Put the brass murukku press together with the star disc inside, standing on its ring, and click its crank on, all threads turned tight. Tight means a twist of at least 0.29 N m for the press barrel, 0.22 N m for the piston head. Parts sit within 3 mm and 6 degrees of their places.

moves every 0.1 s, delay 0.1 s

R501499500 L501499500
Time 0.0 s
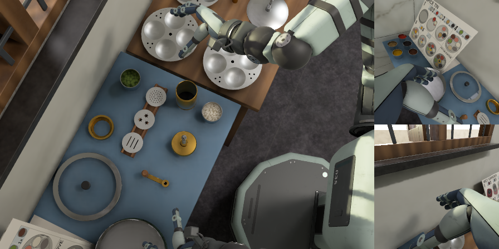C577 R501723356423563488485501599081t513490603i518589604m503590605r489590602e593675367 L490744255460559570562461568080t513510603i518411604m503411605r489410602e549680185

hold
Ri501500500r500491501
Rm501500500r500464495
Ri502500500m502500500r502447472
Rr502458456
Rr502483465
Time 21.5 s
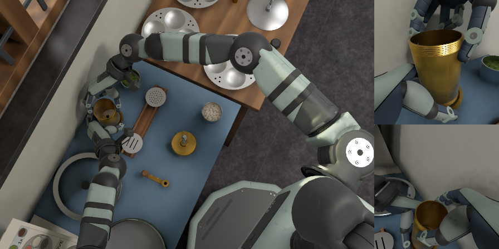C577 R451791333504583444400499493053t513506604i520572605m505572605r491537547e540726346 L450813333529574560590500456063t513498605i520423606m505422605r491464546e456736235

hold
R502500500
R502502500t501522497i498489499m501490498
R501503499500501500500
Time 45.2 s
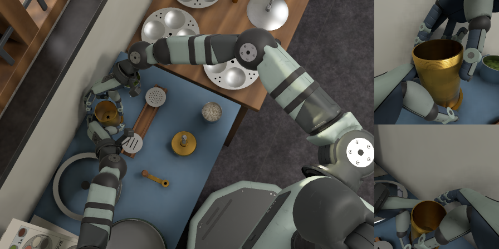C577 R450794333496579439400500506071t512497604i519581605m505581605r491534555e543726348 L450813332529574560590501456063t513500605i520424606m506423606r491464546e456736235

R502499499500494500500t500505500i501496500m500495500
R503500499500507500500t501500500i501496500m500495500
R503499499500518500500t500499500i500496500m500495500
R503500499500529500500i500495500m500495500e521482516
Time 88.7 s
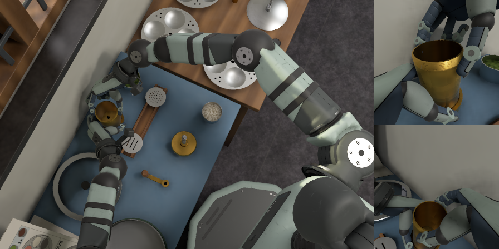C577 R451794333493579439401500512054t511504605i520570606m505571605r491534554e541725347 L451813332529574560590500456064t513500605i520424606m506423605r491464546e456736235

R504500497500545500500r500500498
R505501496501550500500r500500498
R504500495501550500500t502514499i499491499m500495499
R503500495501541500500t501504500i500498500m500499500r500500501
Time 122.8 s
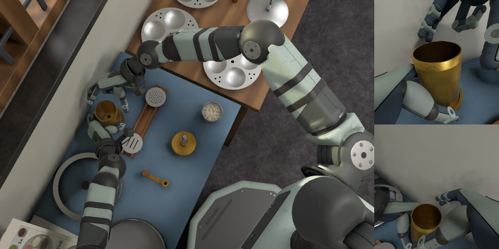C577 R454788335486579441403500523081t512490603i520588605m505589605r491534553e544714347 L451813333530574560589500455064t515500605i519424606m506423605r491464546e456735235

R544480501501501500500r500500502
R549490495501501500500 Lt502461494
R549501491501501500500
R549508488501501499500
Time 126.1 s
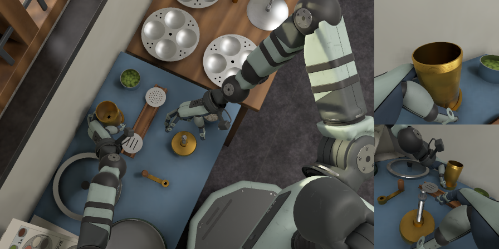C577 R504801319483582445404500529081t512489603i520587605m505590605r491534555e570705357 L451813333530574560589500455064t512500605i519424606m506423605r491464546e456736235

R499512490501499501500
R500514495
R500514498
R500511499t500507501i500499500m500498500
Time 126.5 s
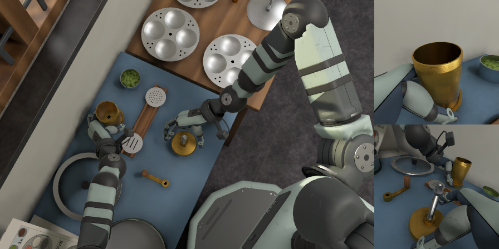C577 R503806314483582445404499528081t512489603i520587605m505590605r491534555e565710358 L451813333530574560589500455064t512500605i519424606m506423605r491464546e456736235

R500507499t500510501i500495500m500495500
R501504499t500509501i500496500m500495500 Lt503461495
Ri500500499m500495500
Rt500501500i500502498m500495500
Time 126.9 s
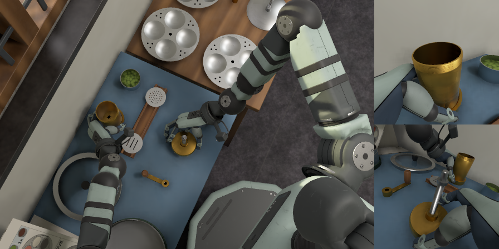C577 R503810314483582445404499528073t512497604i520580607m505586605r491534555e564714358 L451813333530574560589500455064t512500605i519424606m506423605r491464546e456735235

Ri500507498m500495500
Rm500495500
Rm500495500
Rt500501501m500495500
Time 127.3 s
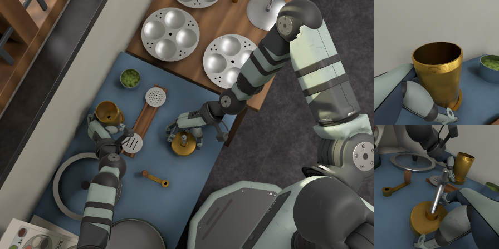C577 R503810314483582445404499528072t513497604i520583606m505580605r491534555e564714358 L451813333530574560589500455064t512500605i519424606m506423605r491464546e456736235

Rt500504501m500499500
Rt500514501i500498501m500496500r500500499
Rt500523500i500493502m500492500r500500498
Rt500527499i500490502m500487499r500500497
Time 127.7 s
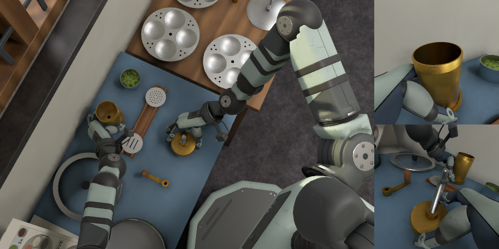C577 R503810314483582445404499528068t513500605i520584606m505579605r491534555e564714358 L451813333530574560589500455064t512500605i519424606m506423605r491464546e456736235

R500499499t500523499m500485499
R500497499m500484498r500500498
R499493500r500500498 Lt504460494
R494484503500498500500i499494501r500500498
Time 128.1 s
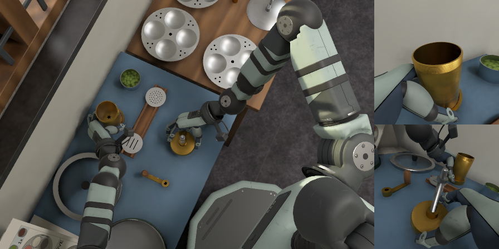C577 R503809314483582446404499528065t513502605i520581607m505579605r491534552e564713358 L451813333530574560589500455064t512500605i519424606m506423605r491464546e456736235

R487475508500496500500
R477468515500494500500t501523498r500501498
R469466520500492500500
R464466523500491500500
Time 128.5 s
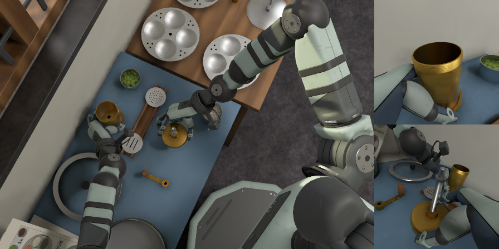C577 R496799319487582444402499521065t513502605i520581607m505579605r491534549e564705355 L451813333530574560589500455064t512500605i519424606m506423605r491464546e456736235

R462469524500491500500r500501498
R461473525500492500500
R460475526500492500500
R459478526500491500500
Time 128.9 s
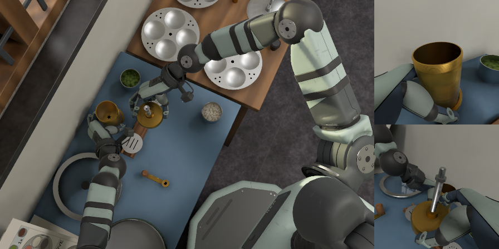C577 R479787330495582443400500508065t513502605i520581607m504579605r491535547e560701351 L451813333530574560589500455064t512500605i519424606m506423605r491464546e456735235

R459482525500491500500
R465489521500493501500
R473496516500495501500
R484500509
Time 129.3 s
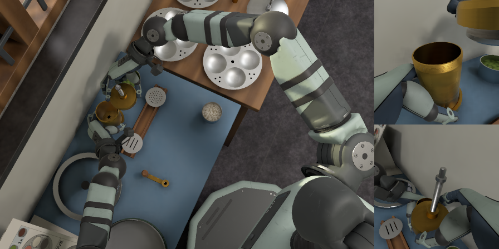C577 R463781341502582443400500495065t513502605i520581607m504580605r491535547e549710350 L451813333530574560589500455064t512500605i519424606m506423605r491464546e456735235

R493501503
R499500500
hold
R501499500500499500500
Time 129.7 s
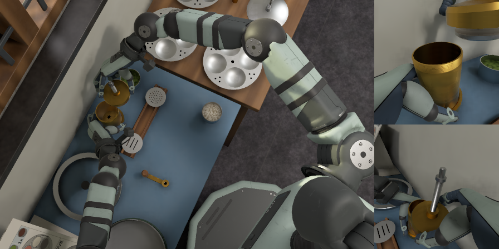C577 R460782342503582443400499494065t513502605i520581607m504580605r491535547e546716349 L451813333530574560589500455064t512500605i519424606m506423605r491464546e456735235

hold
hold
hold
Rt502522499i498494501r500501500
R501498498
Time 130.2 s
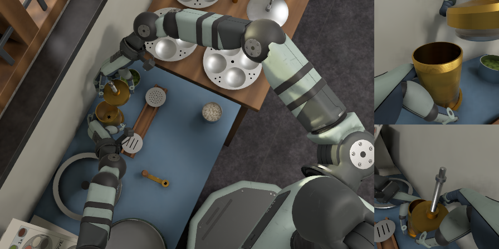C577 R460782343503582443400499493065t513502605i520581607m504580605r491535547e545717349 L451813333530574560589500455064t512500605i519424606m506423605r491464546e456735235

hold
hold
R502498499
hold
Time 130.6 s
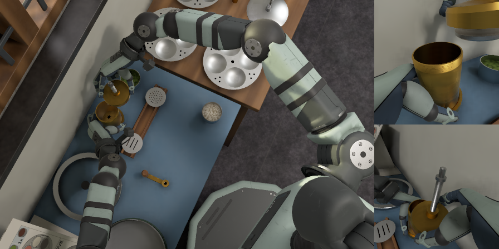C577 R460782342503582443400499493065t514502605i519581607m504579605r491536547e545717349 L451813333530574560589500455064t512500605i519424606m506423605r491464546e456735235

hold
R500498497501500500500
R498498494502500501500
R494499489505500501500t500523499m501484499
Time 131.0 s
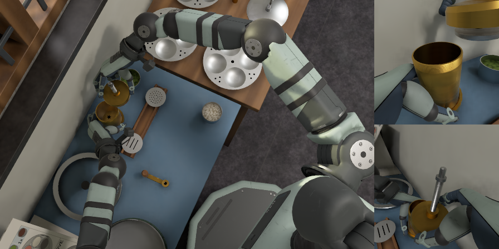C577 R459781342503582443400499493065t514502605i519581607m504579605r491536547e545716349 L451813333530574560589500455064t512500605i519424606m506423605r491464546e456735235

R491499485507500501500
R489498481508500502500
R489499480510500502500
R491499483511500502500
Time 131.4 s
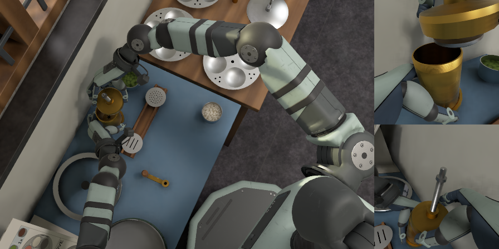C577 R455782336502588452400498493065t513502605i519581607m504579605r491536547e542712344 L451813333530574560589500455064t512500605i519424606m506423605r491464546e456735235

R493500487510499502500
R497501493t499522498
R500500497
R501500499
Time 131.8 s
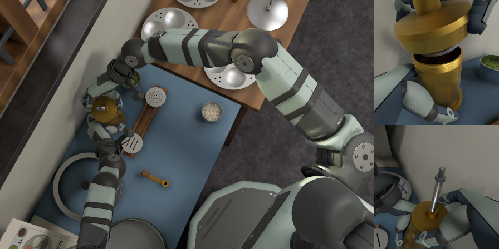C577 R452783332500593462400497492065t513502605i519581607m504579605r491536547e539707339 L451813333530574560589500455064t512500605i519424606m506423605r491464546e456735235

Lt505461494
hold
hold
R502500499
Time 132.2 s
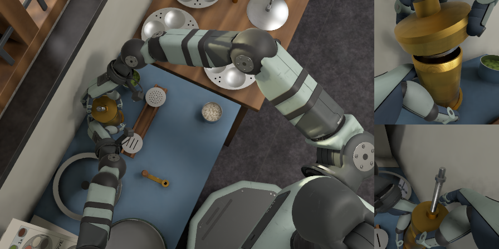C577 R452783332500592462400497492065t512502604i519581607m504580605r491536547e539707339 L451813333530574560589500455064t513500605i519424606m506423605r491464546e456735235

R502502499
R502503498
R501503497499501500500
R501503497497501500500 Lt502461494
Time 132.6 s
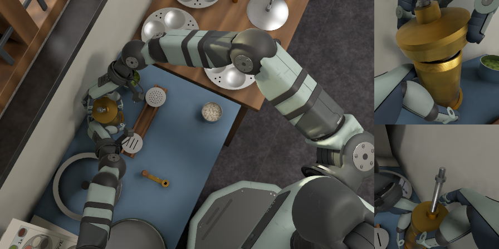C577 R452784331500592462400497492065t512502604i519581607m504580605r491536547e538707339 L451813333530574560589500455064t514500605i519423606m506423605r491464546e456735235

R501503498494500500500
R502503500491500500500
R501503502489500499500
R501504504488500499500
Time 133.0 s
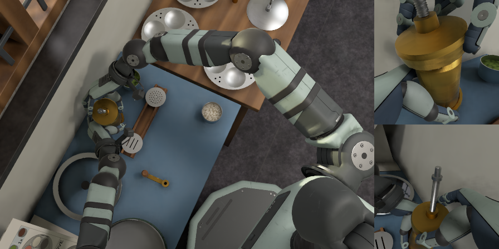C577 R452786331500588452400497493065t512503604i519581607m504580605r491536547e539712341 L451813333530574560589500455064t513500605i519424606m506423605r491464546e456735235

R501504503490500500500
R501504503492500500500
R501504502495500500500
R502505501
